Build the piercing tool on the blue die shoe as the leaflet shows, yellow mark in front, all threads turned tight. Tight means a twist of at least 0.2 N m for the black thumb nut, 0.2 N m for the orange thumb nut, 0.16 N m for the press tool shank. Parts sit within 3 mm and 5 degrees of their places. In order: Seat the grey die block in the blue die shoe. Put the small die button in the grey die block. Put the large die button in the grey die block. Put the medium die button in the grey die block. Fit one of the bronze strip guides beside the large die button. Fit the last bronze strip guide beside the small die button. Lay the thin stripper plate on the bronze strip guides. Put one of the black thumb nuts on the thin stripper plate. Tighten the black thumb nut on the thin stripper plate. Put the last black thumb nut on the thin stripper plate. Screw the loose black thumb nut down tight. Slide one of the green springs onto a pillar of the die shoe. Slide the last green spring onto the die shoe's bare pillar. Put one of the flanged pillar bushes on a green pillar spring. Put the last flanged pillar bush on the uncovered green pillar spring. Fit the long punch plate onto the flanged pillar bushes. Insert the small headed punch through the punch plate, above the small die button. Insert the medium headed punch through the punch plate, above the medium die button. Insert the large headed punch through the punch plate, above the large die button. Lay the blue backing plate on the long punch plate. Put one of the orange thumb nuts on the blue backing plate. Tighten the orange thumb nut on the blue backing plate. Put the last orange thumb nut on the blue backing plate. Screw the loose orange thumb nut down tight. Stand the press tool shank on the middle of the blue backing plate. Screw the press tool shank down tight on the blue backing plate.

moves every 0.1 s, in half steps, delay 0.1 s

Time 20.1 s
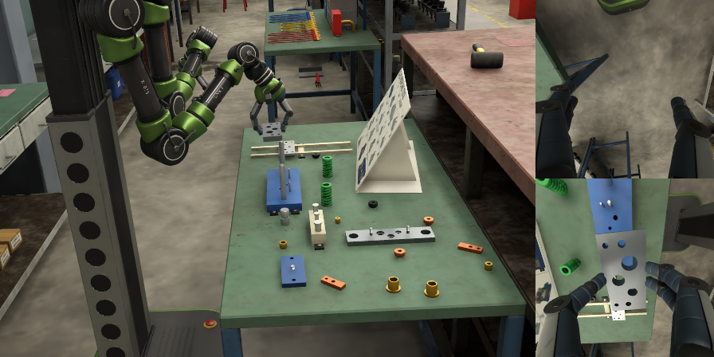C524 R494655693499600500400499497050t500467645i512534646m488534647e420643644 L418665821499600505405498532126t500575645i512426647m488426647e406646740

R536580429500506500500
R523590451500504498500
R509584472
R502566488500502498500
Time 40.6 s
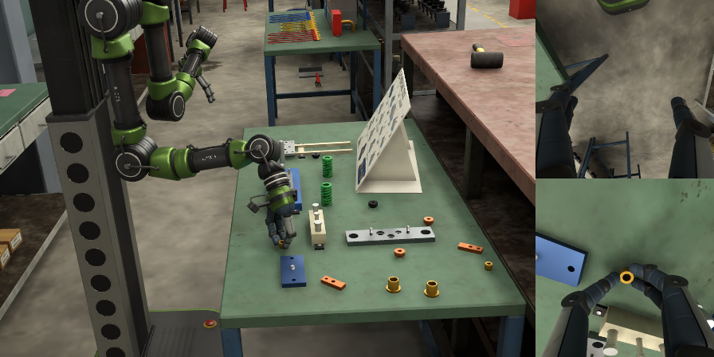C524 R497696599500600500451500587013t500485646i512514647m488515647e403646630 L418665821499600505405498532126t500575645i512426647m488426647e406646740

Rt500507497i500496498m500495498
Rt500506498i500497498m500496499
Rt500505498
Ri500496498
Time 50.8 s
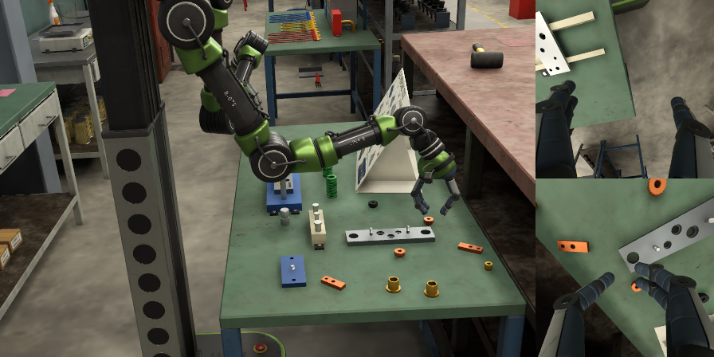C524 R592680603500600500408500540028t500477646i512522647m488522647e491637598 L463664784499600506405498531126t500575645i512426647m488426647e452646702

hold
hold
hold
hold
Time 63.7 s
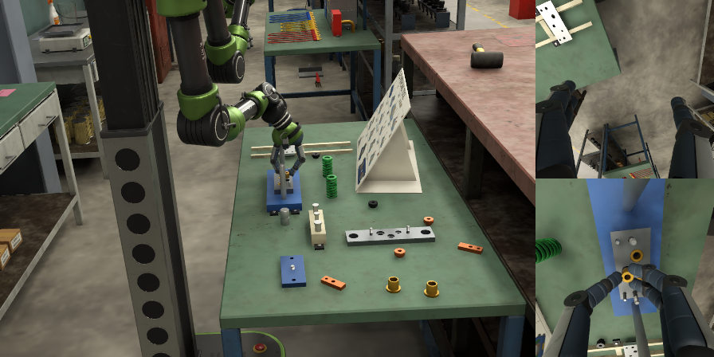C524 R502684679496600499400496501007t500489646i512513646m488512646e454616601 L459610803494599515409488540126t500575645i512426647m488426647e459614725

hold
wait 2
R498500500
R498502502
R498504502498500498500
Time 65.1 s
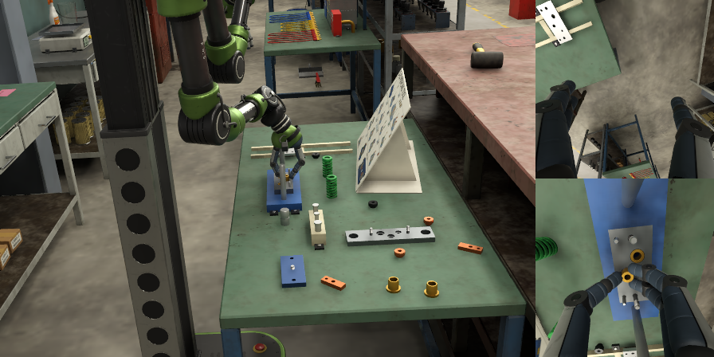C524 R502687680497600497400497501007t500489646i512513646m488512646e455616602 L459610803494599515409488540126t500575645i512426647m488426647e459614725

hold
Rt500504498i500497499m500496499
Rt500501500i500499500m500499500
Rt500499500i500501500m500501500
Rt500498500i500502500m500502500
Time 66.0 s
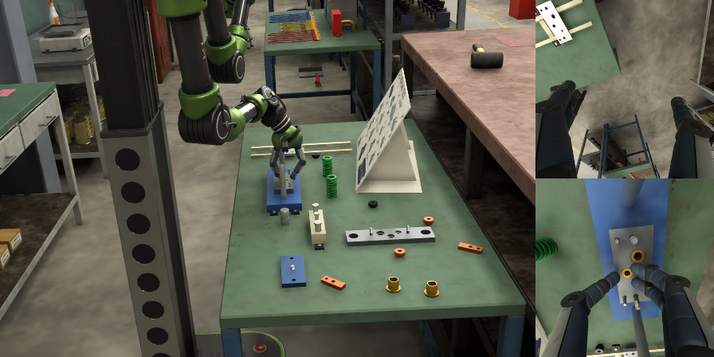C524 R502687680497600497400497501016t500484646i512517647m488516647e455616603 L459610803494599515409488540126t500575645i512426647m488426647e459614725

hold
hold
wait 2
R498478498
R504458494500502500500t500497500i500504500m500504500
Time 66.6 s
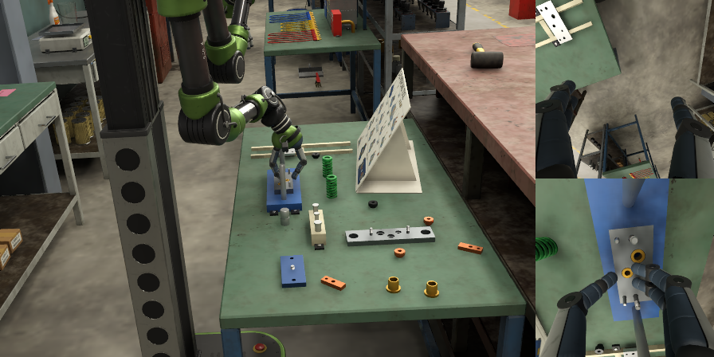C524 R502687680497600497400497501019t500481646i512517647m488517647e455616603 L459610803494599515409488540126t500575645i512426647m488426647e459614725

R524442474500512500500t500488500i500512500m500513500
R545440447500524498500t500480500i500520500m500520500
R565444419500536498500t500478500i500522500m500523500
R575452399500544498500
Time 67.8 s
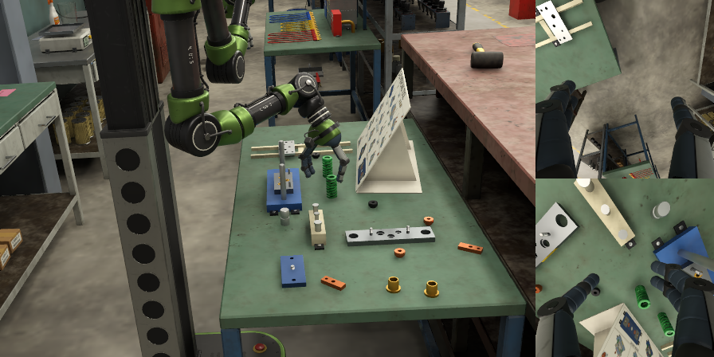C524 R528669636498600499416498555072t500455646i512544647m488544647e448616590 L459610803494599515409488540126t500575645i512426647m488426647e459614725

R516512352498532498500
R508516352498528496500
R502524352498524498500
R496528354498520498500
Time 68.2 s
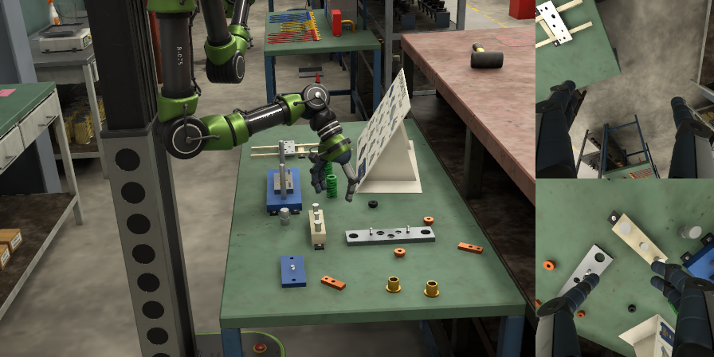C524 R532671611498600500429499570072t500455646i512544647m488544647e441616588 L459610803494599515409488540126t500575645i512426647m488426647e459614725

R490532356498516498500
R486536356500510498500
R482542358
R480546360
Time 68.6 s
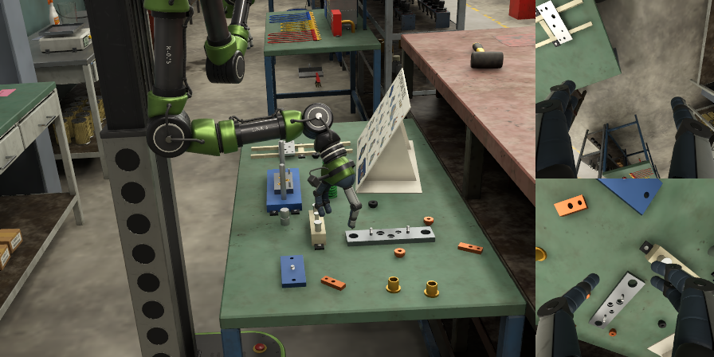C524 R531676586498600500437499577072t500455646i512544647m488544647e435615591 L459610803494599515409488540126t500575645i512426647m488426647e459614725

R476548368498498498500
R477548382498496496500
R481546414498494496500
R487542444
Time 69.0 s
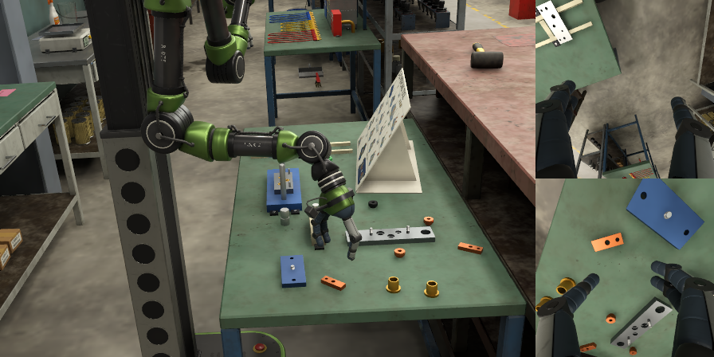C524 R528684564499600501436499577072t500455646i512544647m488544647e434615597 L459610803494599515409488540126t500575645i512426647m488426647e459614725

R494530472
hold
hold
hold
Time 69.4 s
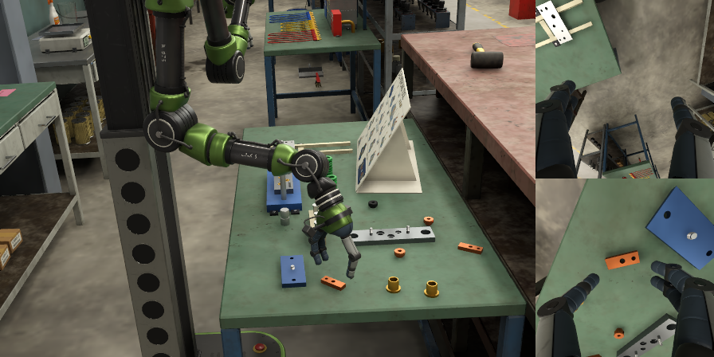C524 R526689557500600500435500576072t500455646i512544647m488544647e435615598 L459610803494599515409488540126t500575645i512426647m488426647e459614725

hold
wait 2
R496516492502502502500
R494534488502504502500
R494544488502504502500
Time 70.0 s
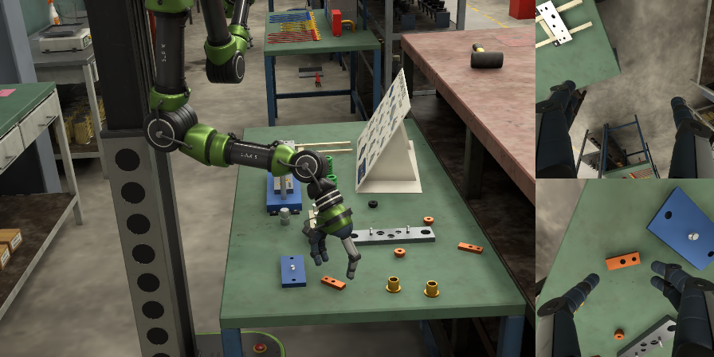C524 R526690557500600500435500576072t500455646i512544647m488544647e436615598 L459610803494599515409488540126t500575645i512426647m488426647e459614725

R496544494502502502500
R498530496
hold
hold
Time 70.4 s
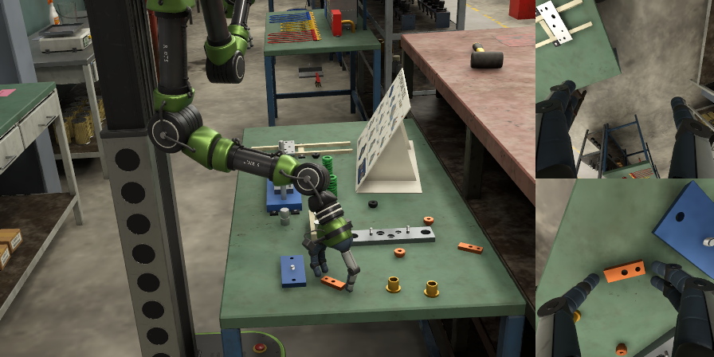C524 R526696555499600501436498577072t500455646i512544647m488544647e438615598 L459610803494599515409488540126t500575645i512426647m488426647e459614725

hold
hold
Rt500504500i500496500m500496500
Rt500512500i500488500m500488500
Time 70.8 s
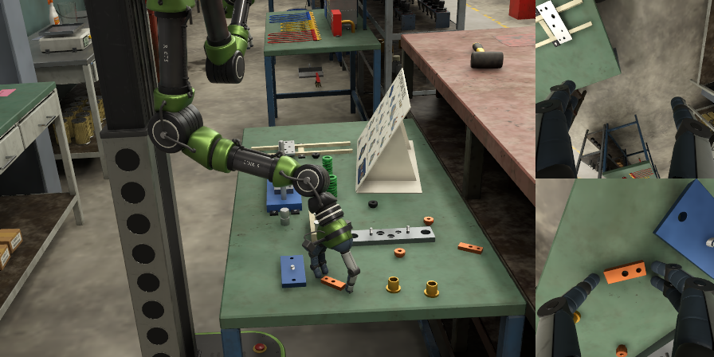C524 R526697555499600501436498577071t500456646i512544647m488544647e438615598 L459610803494599515409488540126t500575645i512426647m488426647e459614725

Rm500488500
Rt500503500i500498500m500498500
Rt500506499i500495499m500495499
Rt500510498i500492499m500493499
Rt500511498m500492499
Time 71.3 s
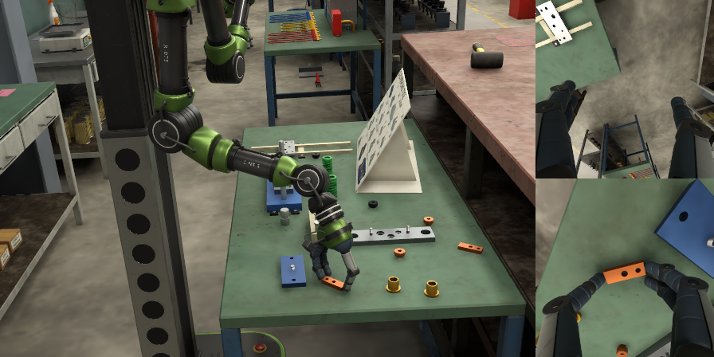C524 R526697555499600501436499577054t500464646i512535647m488535647e438615598 L459610803494599515409488540126t500575645i512426647m488426647e459614725

Rt500510498i500490498m500494499
Rt500510498i500488498m500495499
Rt500509499m500497500
Rt500508499i500490498m500499500
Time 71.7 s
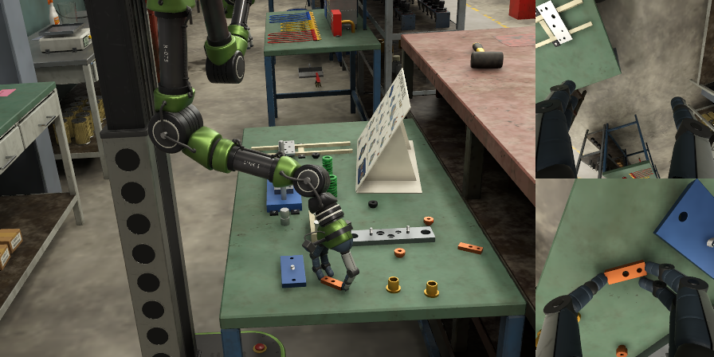C524 R526697555499600501436498577046t500468645i512535647m488526645e438615598 L459610803494599515409488540126t500575645i512426647m488426647e459614725

Rt500506500i500491499m500501501
R498502500i500492499m500502501
R498492500502502500500t500504500i500493499m500503501
R496474500502506500500
R498464506500520500500t500503499i500494499m500502500
R498466520498538500500m500502500
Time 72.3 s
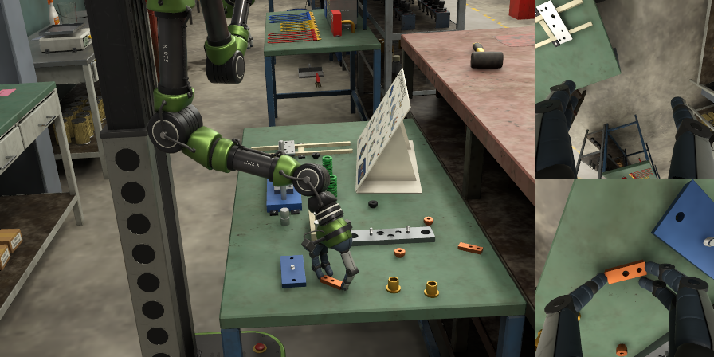C524 R525696555499600502437498578047t500467646i512535647m488527646e438615598 L459610803494599515409488540126t500575645i512426647m488426647e459614725

R505466544498556500500
R513460572498568500500t500505500i500492499m500500499
R519458590498572500500t500507499i500490498m500498499
R519470598498572500500m500497500
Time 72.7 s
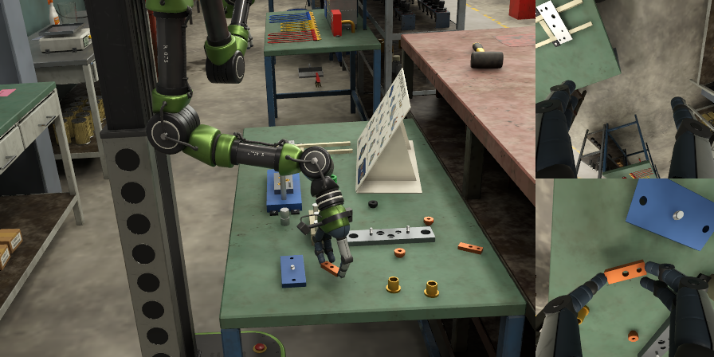C524 R526690562499600501461498592048t500467645i512535647m488529646e437615596 L459610803494599515409488540126t500575645i512426647m488426647e459614725

R513490586498562500500m500498500
R507510562498546500500i500491499
R502518536500530500500t500505499i500492499m500501500
R498514516t500504499
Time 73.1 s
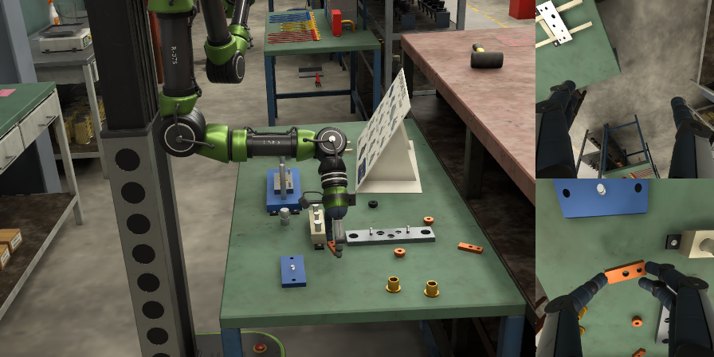C524 R529687577500600500498500600046t500467645i512535647m488526646e443616593 L459610803494599515409488540126t500575645i512426647m488426647e459614725

Ri500493499m500502500
hold
Ri500491498
Rt500506499i500490498m500499500
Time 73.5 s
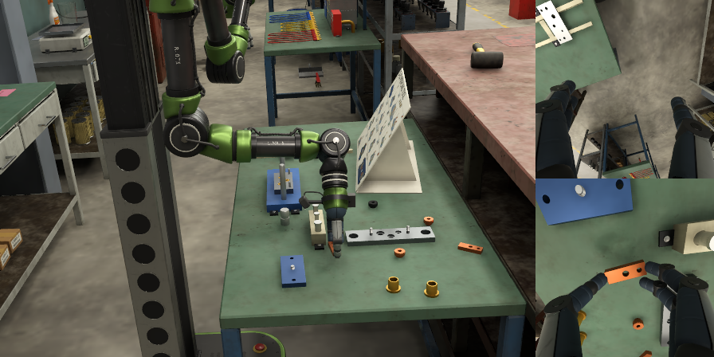C524 R529689579500600500504500600048t500467645i512535647m488528646e445616593 L459610803494599515409488540126t500575645i512426647m488426647e459614725

Rt500507499m500498500 B501499500
B506492500
B514480500
Rt500506499i500491499 B521469501
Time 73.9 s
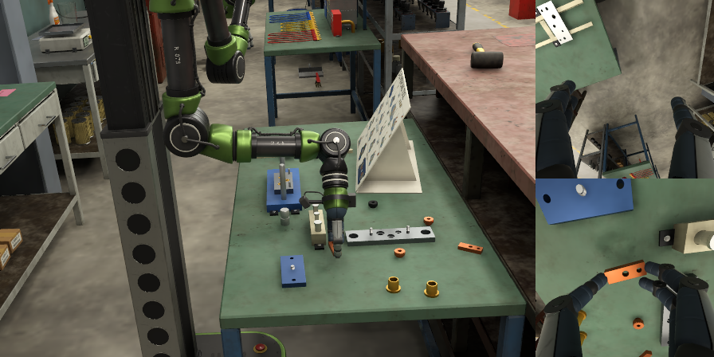C524 R529689579500600500504500600047t500467645i512535647m488527646e446616591 L459610803494599515409488540126t500575645i512426647m488426647e460614724

Rt500505499i500492499m500501500 B524465501
B522469501
R502500498t500504499i500492499 B514481500
hold
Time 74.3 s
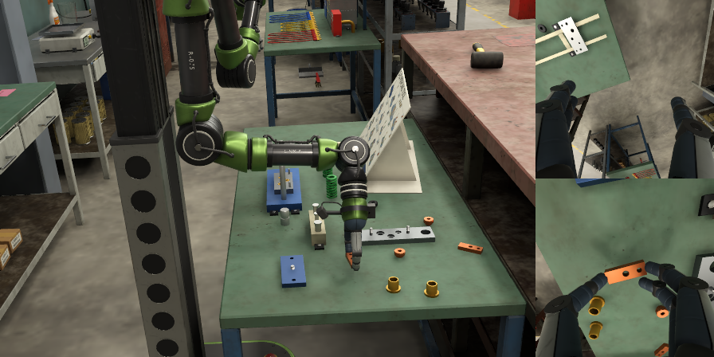C524 R538689565500600500504500600047t500467645i512535647m488527646e455616577 L468610788494599515409488540126t500575645i512426647m488426647e469614709

Ri500491498
Rt500506499
Ri500490498m500499500
Rt500507499i500490499
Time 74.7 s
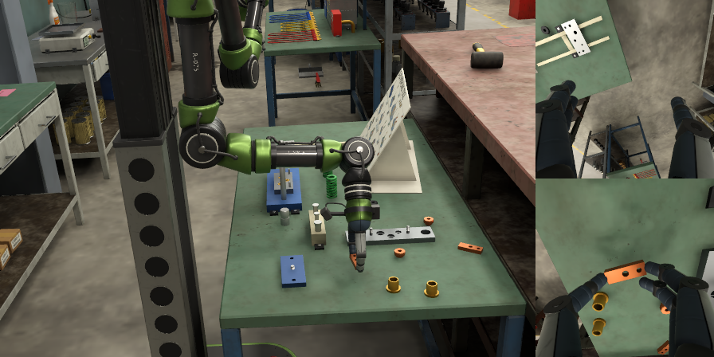C524 R540688563500600500504500600047t500467645i512535646m488527646e456616576 L469611787494599515409489540126t500575645i512426647m488426647e470614709

hold
hold
Rt500505499i500491499
Ri500492499m500501500
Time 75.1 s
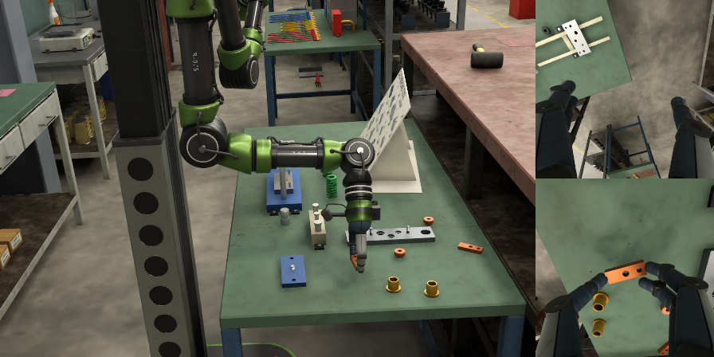C524 R541689562500600500504500600046t500467645i512535647m488526646e457616576 L470610785494599515409488540126t500575645i512426647m488426647e470614708

Rt500504500
hold
hold
Ri500491498
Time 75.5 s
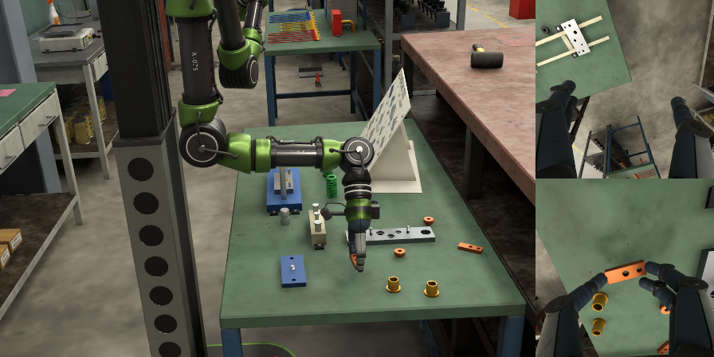C524 R540689563500600500504500600047t500467645i512535647m488527646e456616576 L469610787494599515409488540126t500575645i512426647m488426647e470614708

R496496506500502500500
R488488526500508500500i500493499m500501500
R479480558500520500500
R473476592500536500500
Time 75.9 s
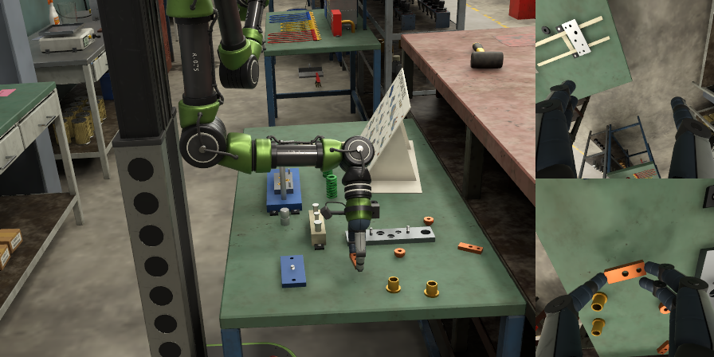C524 R540688564500600500505500600048t500467646i512534647m488527646e456616576 L470610786494599515409488540126t500575645i512426647m488426647e470614708

R477476620502546496500i500492499
R493480634506550490500
R511486640512548484500t500506499m500499500
R527492642520544478500
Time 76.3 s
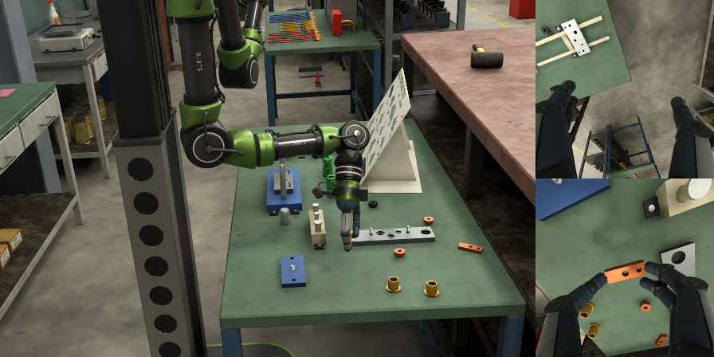C524 R537685582503600500528499596048t500467646i512535647m488528646e458616575 L470610786494599515409488540126t500575645i512426647m488426647e470614708

R533492644526542476500
R532492646530544476500
R520490648532550482500
R506486650534558488500t500504499i500493499m500501500
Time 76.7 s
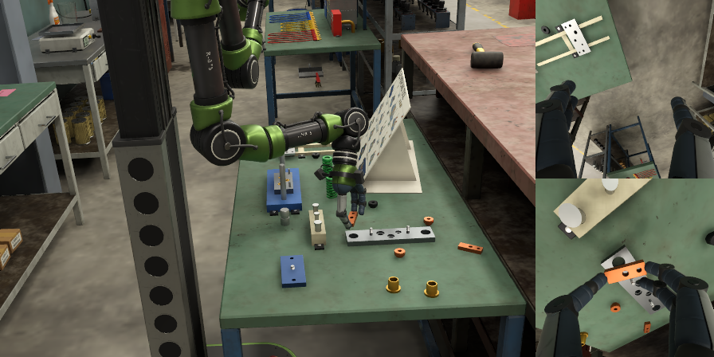C524 R542684607518598509551483585047t500467646i512535647m488527646e465616577 L470610786494599515409488540126t500575645i512426647m488426647e470614708

R490484648534564496500 L496498498
R474482644530568506500
R457480636526568516500t500505499i500491498
R439476629520570524500t500506499m500499500
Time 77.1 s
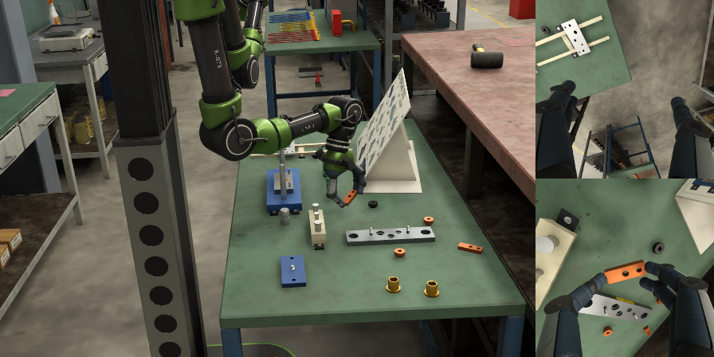C524 R542681633528594518575467557048t500467645i512535647m488528646e470616582 L470610786494599515409488540126t500575645i512426647m488426647e470614708

R423474619514568530500t500507499i500490498
R405470609504566534500
R389470595494560538500i500491499m500499500
R373470577486554538500t500506499i500492499
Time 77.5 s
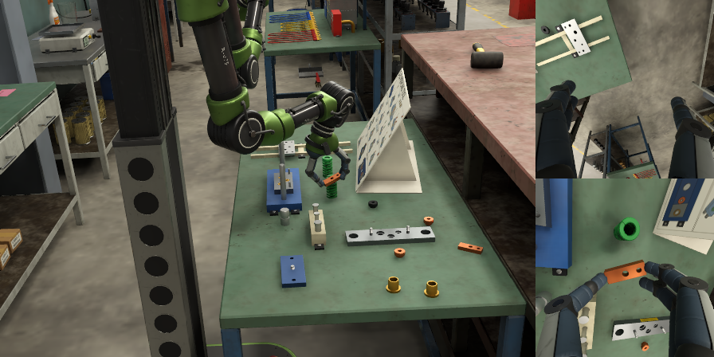C524 R531678654521597515595476520047t500467645i512534647m488527646e474615588 L470610786494599515409488540126t500575645i512426647m488426647e470614708

R365478557482548532500
R364492539486544524500t500505499i500492499m500501500
R384510523492536514500
R418526507496522508500t500504499i500493499
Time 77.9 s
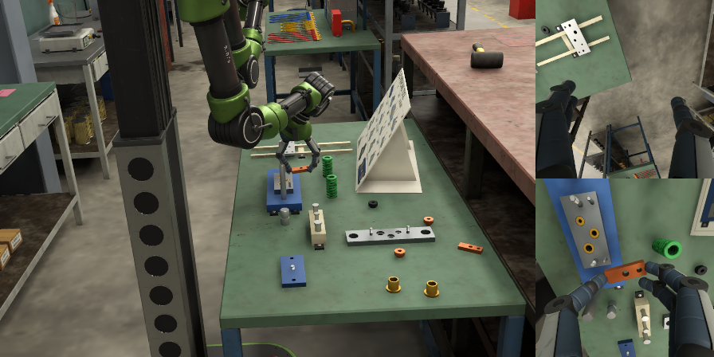C524 R509674665506600502600495492047t500467645i512535647m488527646e473615592 L470610786494599515409488540126t500575645i512426647m488426647e470614708

R454532498500512504500i500492498
R480522496t500505499i500491498
Rt500506499m500499500
Rt500507499i500490499
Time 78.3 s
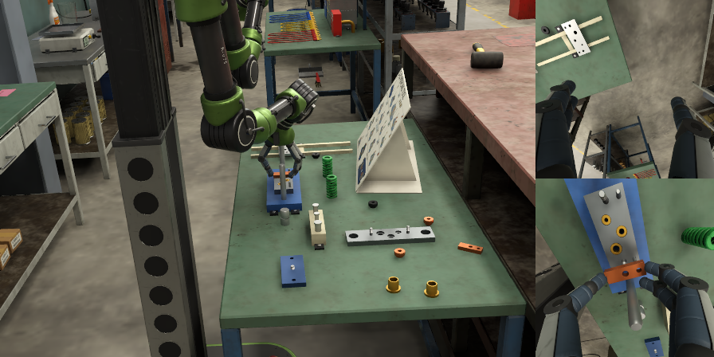C524 R498678666502600500598498482048t500467645i512535647m488527646e470615589 L470610786494599515409488540126t500575645i512426647m488426647e470614708

hold
hold
Rt500506499i500491499
Rt500505499
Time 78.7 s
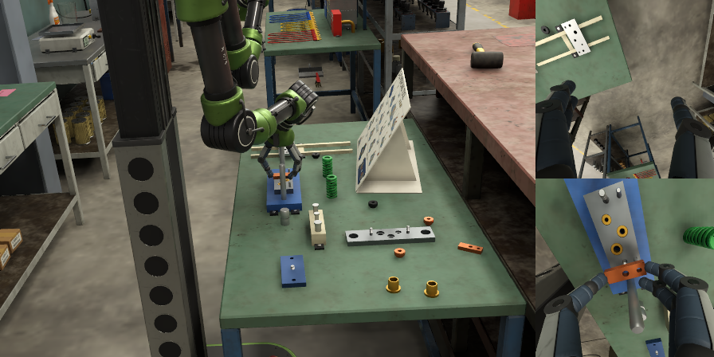C524 R498679666502600500598498481047t500467645i512535647m488527646e470615589 L470610786494599515409488540126t500575645i512426647m488426647e470614708

Ri500492498m500501500
hold
Rt500504500i500492499
Ri500491499
Rt500506499i500490499m500499500
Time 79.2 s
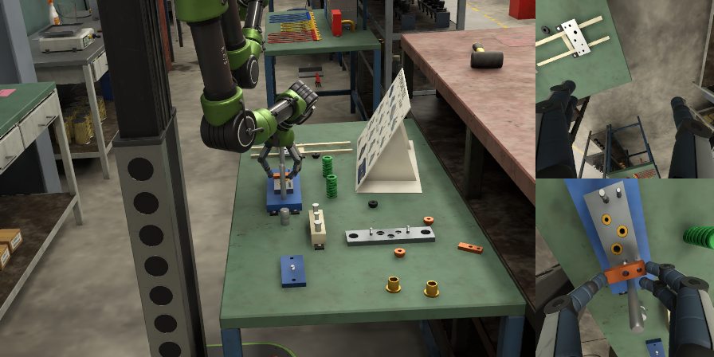C524 R498679666502600500598498481047t500467645i512535647m488527646e470615589 L470610786494599515409488540126t500575645i512426647m488426647e470614708

R498500500498500500500
R498502502496502500500i500491499
R498504502496502502500t500505499i500492499
R498506502496502502500m500501500
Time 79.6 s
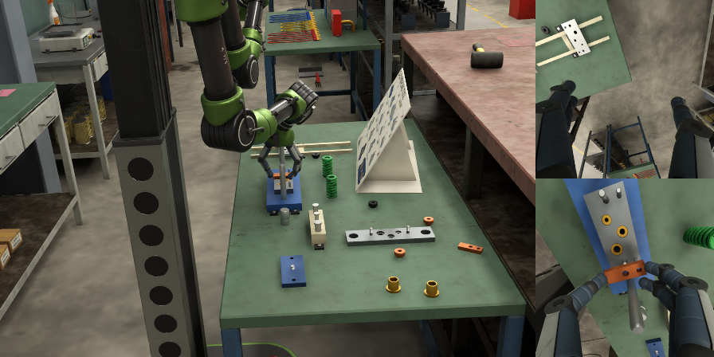C524 R498679666502600499598498481047t500467645i512535647m488527646e470615589 L470610786494599515409488540126t500575645i512426647m488426647e470614708

R498508500t500504499
R498508500i500493499
R498510498i500492498
R498510498500500500500t500505499i500491498
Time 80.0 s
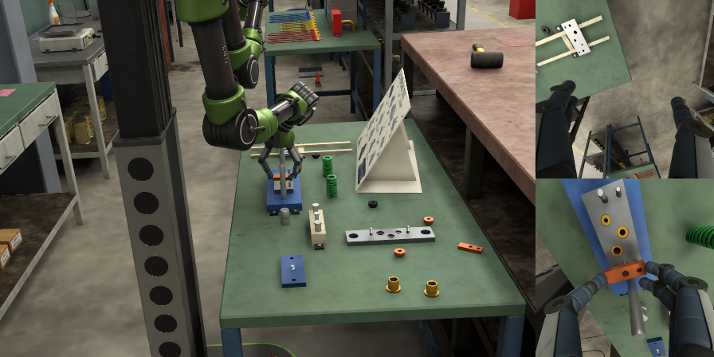C524 R498680667501600498598499480047t500467645i512535647m488527646e471615591 L470610786494599515409488540126t500575645i512426647m488426647e470614708

R498510498t500506499i500490498m500499500
R498510498t500507499
R498512498
R498512498
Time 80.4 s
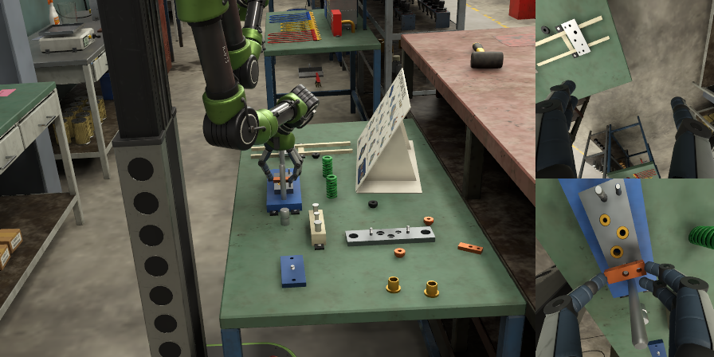C524 R498682667501600497598499480047t500467645i512535647m488527646e471615591 L470610786494599515409488540126t500575645i512426647m488426647e470614708

R498512498t500506499i500491499
R498510498
R498510498t500505500i500492499m500501500
R498510498t500504500
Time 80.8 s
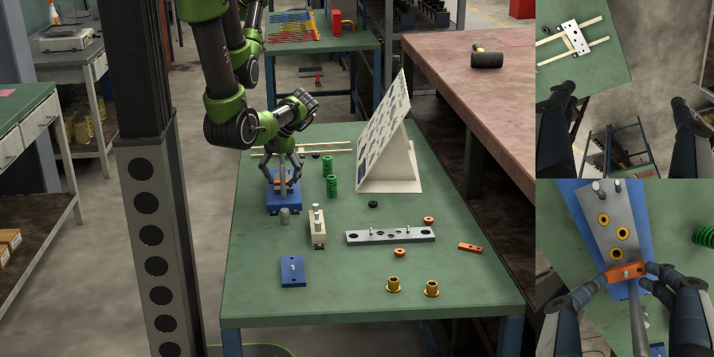C524 R498685667501600497598499480047t500467645i512535647m488527646e471615591 L470610786494599515409488540126t500575645i512426647m488426647e470614708

R498512498
R498510498
R498508498
hold
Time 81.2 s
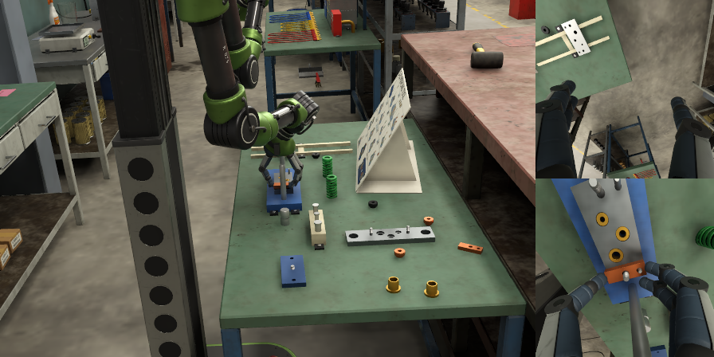C524 R498687667501600497598499480048t500467646i512535647m488527646e471615592 L470610786494599515409488540126t500575645i512426647m488426647e470614708

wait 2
Rt500502499i500496499
Rt500501500i500499500
Rt500499500i500501500m500501500
Rt500497500i500503500m500503500
Rt500496500i500504500m500505500
Rt500493500i500507500m500511500
